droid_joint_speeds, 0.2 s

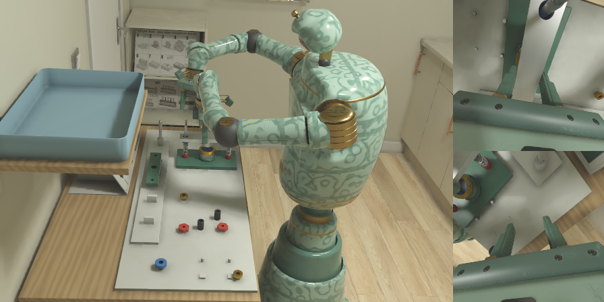R joints 98 63 -92 107 -112 89 -42, 482 -282 142, 12 22 -97, 86 -50 0, 50. L joints 83 -8 -78 77 118 -124 -55, 420 -110 112, -2 0 -100, 0 100 0, 40. Torso joints 347. Base. Camera 474 1469 964, -7 -86 -50, -100 5 7

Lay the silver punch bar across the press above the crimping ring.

[0.00, 0.00, 0.00, 0.00, 0.00, 0.00, 0.00, 0.54, -0.03, 0.00, -0.01, -0.02, -0.04, 0.02, -0.03, 0.73, 0.000, 0.000, 0.000, 0.00]
